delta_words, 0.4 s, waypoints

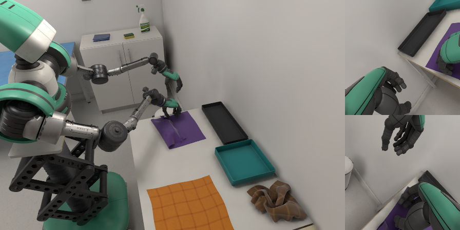R -49 780 981, 6 100 4, 83 -7 56, 26, tips 15 26 124, 21 68 125, 4 67 125, -13 68 122, -28 70 109. L -33 713 1127, -1 100 0, -99 -1 11, 30, tips 15 -25 124, 21 -69 125, 4 -69 125, -12 -69 121, -28 -72 109. Base. Camera 802, -3 63 78, 100 5 0

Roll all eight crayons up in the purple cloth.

R right 12 up 4 away 14 tipaway 0 close 1t500500500i500500500m500500500r500500500l500500500 L right 0t500500500i500501500m500500500r500500500l500500500 B500500500
